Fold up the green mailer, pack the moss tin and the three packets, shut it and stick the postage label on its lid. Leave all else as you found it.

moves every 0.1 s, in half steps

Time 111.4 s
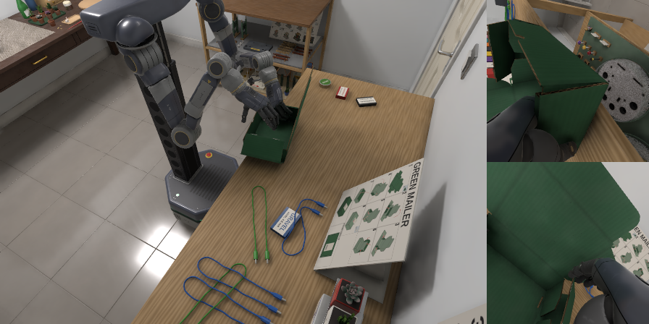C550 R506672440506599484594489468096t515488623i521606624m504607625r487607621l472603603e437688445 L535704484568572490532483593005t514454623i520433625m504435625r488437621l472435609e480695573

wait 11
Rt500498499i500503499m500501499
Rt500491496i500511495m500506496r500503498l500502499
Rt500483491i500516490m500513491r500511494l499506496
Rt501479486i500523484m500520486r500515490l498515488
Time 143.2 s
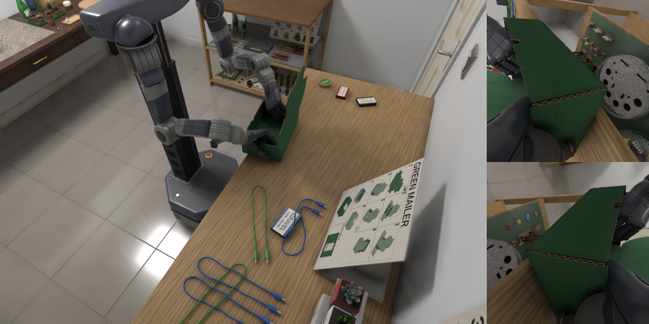C550 R513705429562570465539511591006t514535624i521557624m505556625r488555621l473556609e417697457 L535704484572568489530484594004t514454623i521435625m504435624r488436621l472435609e474696573

R517496500499498487500 L526498500496504494500t504480491i500508498m500505499
R533498504498502488500t501513496i500496499m500497499l500499500 L545498501496508494500t503482492i499507498m500504499r500502499
R538500507499504493500 L556498501498508495500t503484493i499506498
R540502507500504496500 L556500501497508497500t502485494i499505499
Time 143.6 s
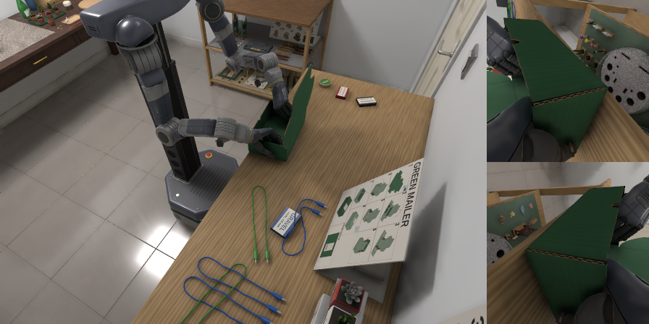C550 R520704430563568462542511590006t515535624i521556624m505555625r488554621l473555609e418696456 L544704484573567485534484593005t514455624i521434624m504435625r488436621l472435609e482694575

R539502505500504496500 L556500501497508497500i500505499m500504499r500501500
R539502505500504494500t500513496 L554500500499508497500t502486494m500503499
R539502505500504496500 L554502500499508497500
R536502506500504496500t499513496 L552502499497506497500t502487495i500505499
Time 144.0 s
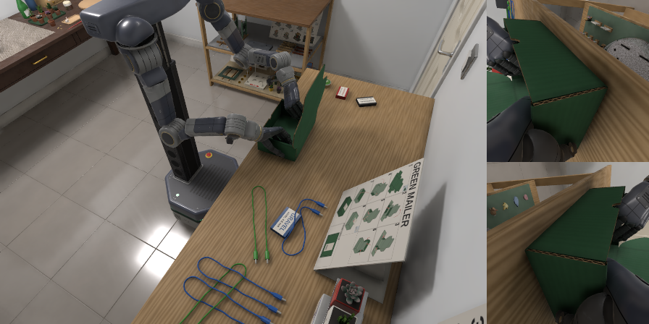C550 R529704430561568459547511588006t515535624i521556624m505555625r488554621l473555609e423695452 L555704483572567482539484591005t514455624i521434625m504435625r488436622l472435609e492689576

R522502504 L534500501496504499500
hold
Li499504499
Lt501487495
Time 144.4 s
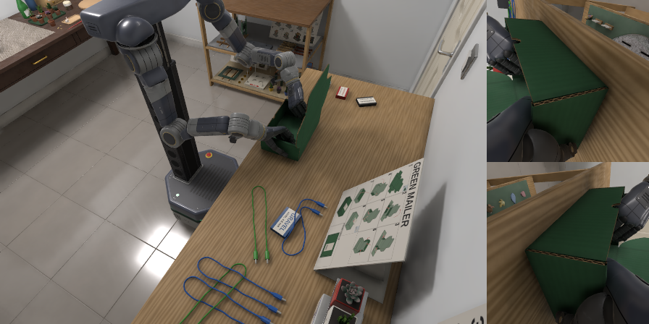C550 R531704431561568458548511587006t515535624i521556624m505555625r488554621l473555609e424694452 L558703483571567480540484590005t514455624i521434625m504435625r488436622l472435609e495688577

Rt499510497i500498499 Lt501490496i500503499m500502499
R500504500t500503499i500499500m500499500 Lt500497499i500501500m500501500r500501500
Rt500499500i500501500m500501500r500501500l500501500 Lt500501500i501499500m500499500r500499500l500499500
Rt500498500i500502500m500503500r500503500l500503500 Lt500502500i500498500m500498500r500498500l500497500
Rt500497500i500504500m500504500r500504500l500504500 Lt500503500i500497500m500496500r500496500l500496500
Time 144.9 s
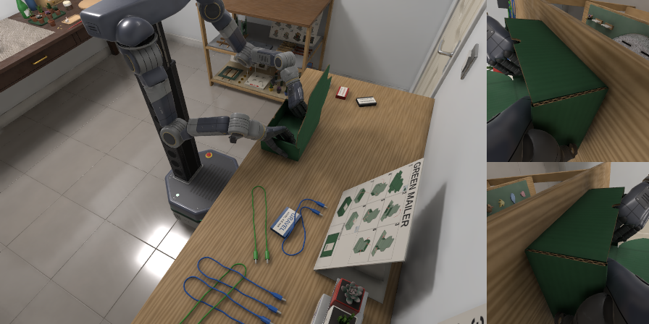C550 R531704431561567459548510587009t516533624i521557624m504556625r488555621l473556609e424694452 L558703483572567480540484590009t514457624i521433625m504433625r488435622l472434609e495688577

Rt500497500i500505500m500505500r500505500l500505500 Lt500504500i500496500m500496500r500495500l500495500
Rt500488500i500513501m500513500r500512500l498515500 Lt500521500i500488500m500489500r500489500l500489500
Rt500487500i500514501m500516500r500517501l499514501 Lt501522500i500488500m500490500r500490500l500490500
Ri500511501 Lt501518500i500493500m500494500r500495500l500494500
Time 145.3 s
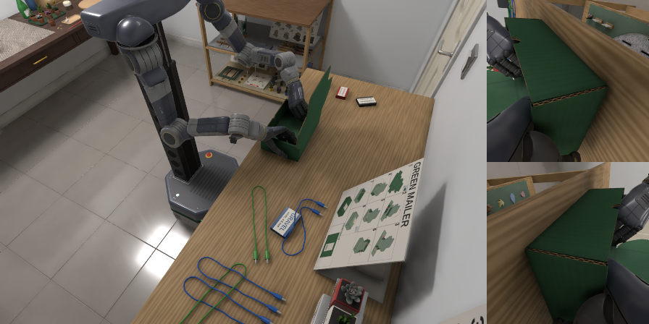C550 R531704431562567459547510588031t515523624i521569625m504569625r488567621l472569610e424694452 L558703483572567480540484591035t514472624i521422625m504424625r488425622l472423609e495688577

Ri500506500l501508500 Lt501509500i500500501m500501500
Rr500503500 Li500504500
Li500505500
hold
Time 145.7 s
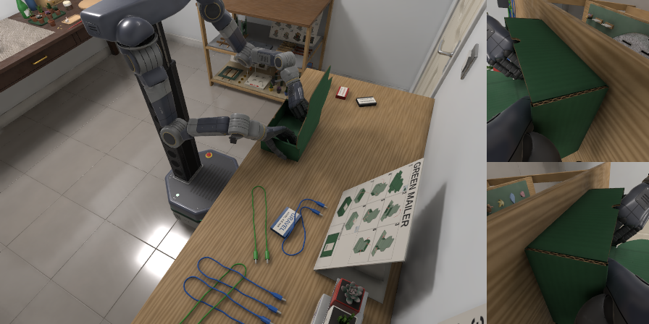C550 R531704431562567459547510588042t515518624i521575625m504575625r488576622l473577610e424694452 L558703483572567480540484591042t515481624i521423625m504424625r488424622l472422609e495688577

hold
R496498499 L499498502
R491476501503500499500 L496474505496502500500
R486448503505500498500 L491446507491504505500
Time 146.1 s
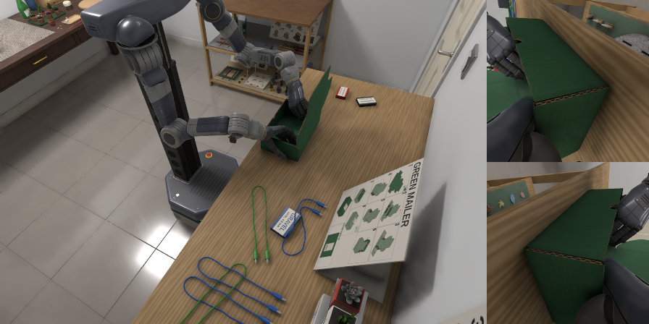C550 R530702431561568460547509588042t515518624i521575625m504575625r488576622l473577610e424694451 L558702483571567479540485591041t515481624i521425625m504424625r488424622l472422609e495688577

R483420504512500498500 L486420509487508512500
R481410505518502499500 L485410511484506519500
R477420499525512503500 L486420518483494526500e528476511
R471436493531522508500 L488438525486482531500e518484509
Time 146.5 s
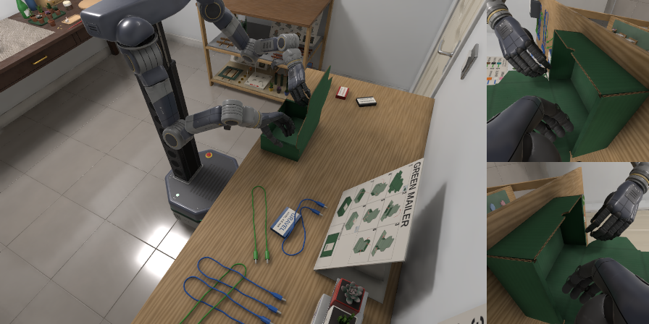C550 R526685432560573466551498586042t515518624i521575625m504575625r488576622l473577610e428692446 L555684486562573471542501591041t515481624i521425625m504424625r488424622l472422609e501683579

R470452490532528511500 L491454529489474532500
R468464487530530510500 L493466529492472531500
R469470486528530511500 L492470531493470529500
R467472485528530511500 L493472534493470529500
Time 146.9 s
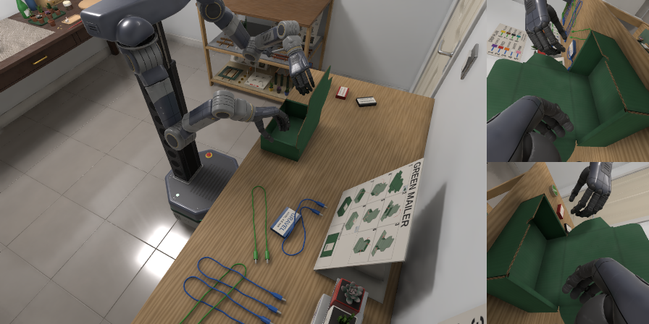C550 R519677429547584473569484571042t515518624i521575625m504575625r488576622l473577610e431690444 L553676492548584476520516597041t515481624i521425625m504424625r488424622l472422609e502682580

R465474484528532511500 L492474536493470529500
R461476484528532511500 L492476542495468528500
R455480484526532510500 L491482550496466526500
R450484484523534512500 L489486556497466525500
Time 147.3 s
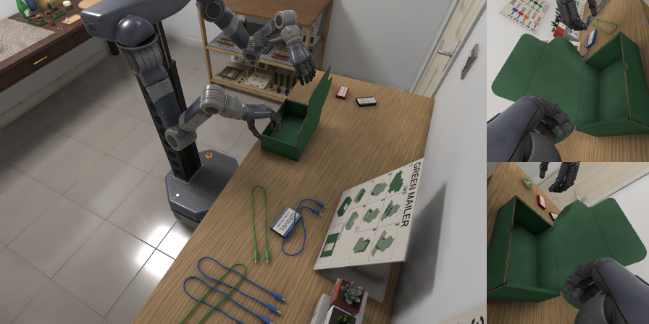C550 R510672426534592482585478548042t515518624i521575625m504575625r488576622l473577610e431689443 L551672502534592482492522597041t515481624i521425625m504424625r488424622l472422609e501683581

R448488486523536512500e490500494 L486488561497464525500
R447490483522536511500 L487490564497464525500
R445492482522536511500 L489490565499464525500
R444490484521536513500 L487490564499466525500
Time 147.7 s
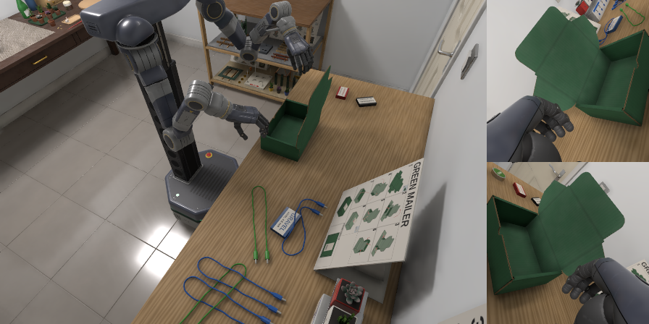C550 R498670423523597490596479519042t515518624i521575625m504575625r488576622l473577610e429690442 L548670516520597487462520590041t515481624i521425625m504424625r488424622l472422609e498684584

R444490484521536513500 L487490564497466523500
R447492483520532510500 L489492560498466521500
R466494488512520507500 L491494538499480514500
hold
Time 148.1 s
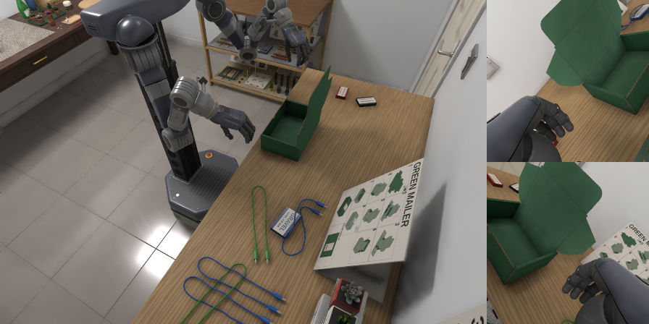C550 R488668420515599500599485495042t515518624i521575625m504575625r488576622l473577610e428689441 L545668528509599488441515579041t515481624i521425625m504424625r488424622l472422609e496684586

L499500502502500501500
hold
hold
hold
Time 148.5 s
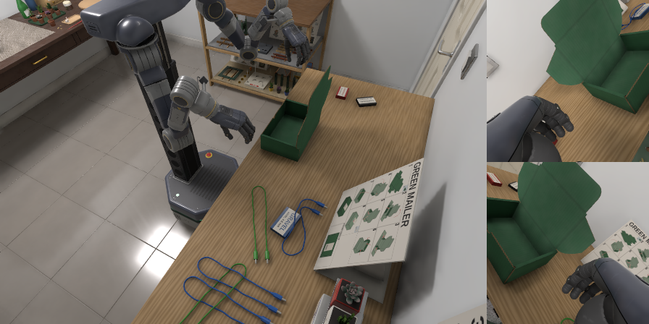C550 R488668420514599500599486495042t515518624i521575625m504575625r488576622l473577610e429689440 L545668528508599489441514579041t515481624i521425625m504424625r488424622l472422609e497684586

R496500500 L496498500
R494500500 L496496500
hold
hold
hold
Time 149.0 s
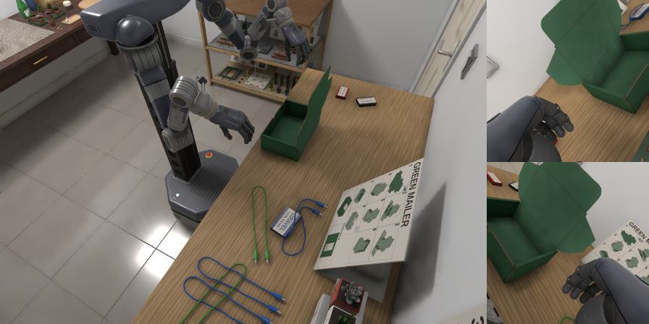C550 R488669419514599500599486495042t515518624i521575625m504575625r488576622l473577610e428689440 L545668528508599489441514579041t515481624i521425625m504424625r488424622l472422609e497684586

B500498500
B501491500
B503482500
B504473500
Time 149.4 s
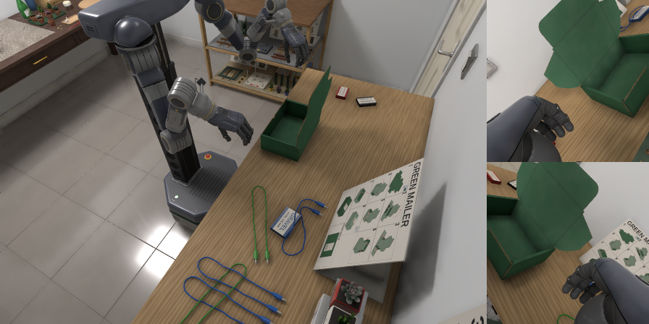C550 R486668415514599499599486495042t515518624i521575625m504575625r488576622l473577610e427689437 L544668524508599489441514579041t515481624i521425625m504424625r488424622l472422609e496684582

B505464500
B507456499
B508449499
B508444500
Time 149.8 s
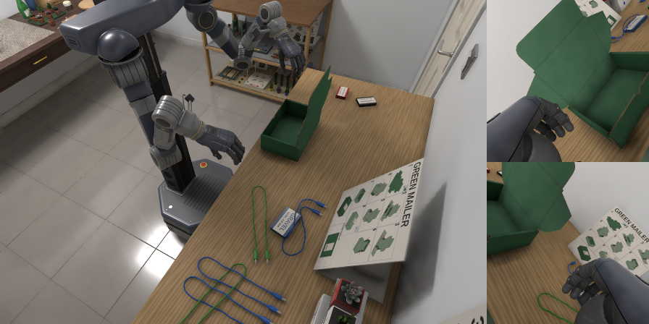C550 R479669395514599499599486495042t515518624i521575625m504575625r488576622l473577610e421689419 L537668503508599489441514579041t515481624i521425625m504424625r488424622l472422609e490684564

B509439500
B510436499
B510434499
B510434500
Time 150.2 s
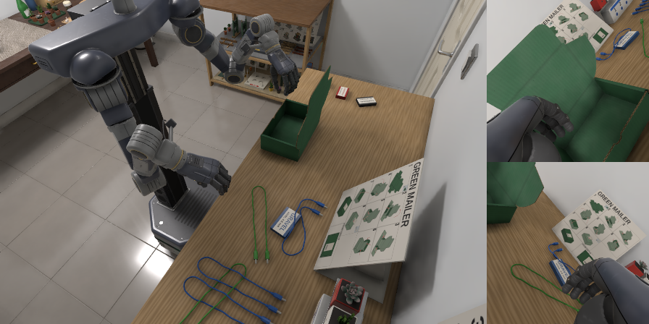C550 R470669371514599499599486494042t515518624i521575625m504575625r488576622l473577610e411689392 L528668480508599489441514579041t515481624i521425625m504424625r488424622l472422609e480684538

B510434500
B509436499
B509440499
B508445500
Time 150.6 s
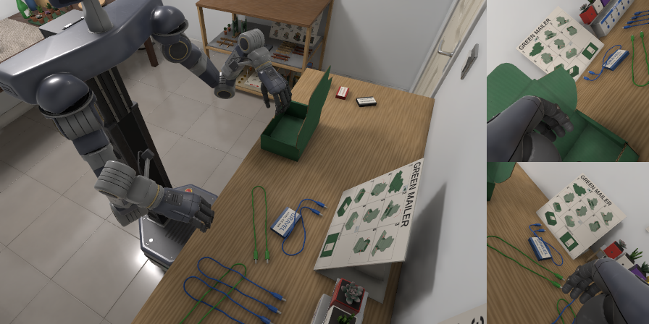C550 R459669341514599500599486494042t515518624i521575625m504575625r488576622l473577610e402689366 L517668449508599489441514580041t515481624i521425625m504424625r488424622l472422609e471684511

B507450500
B506457500
B506465500
B504474500
